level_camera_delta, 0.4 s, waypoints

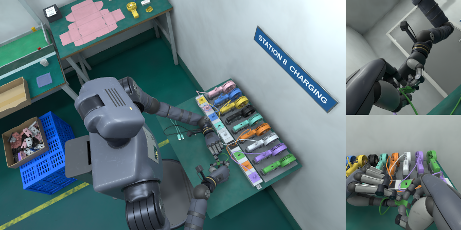R 78 1130 291, -4 74 68, 98 -11 18, 5, tips 18 33 106, 18 60 108, 6 45 63, -10 43 56, -22 42 51. L 72 1117 307, 35 38 -86, 2 91 41, 8, tips 15 -30 124, 15 -63 125, 6 -44 74, -10 -40 66, -21 -39 60. Base. Camera 1224, -12 88 45, 99 14 0

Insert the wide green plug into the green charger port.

R500500500500501500496t500507497i501493496m500499501r500500500l501499500 L500501499500500500495t500496500i500503500m500501499r500500500l500500500 B500500500
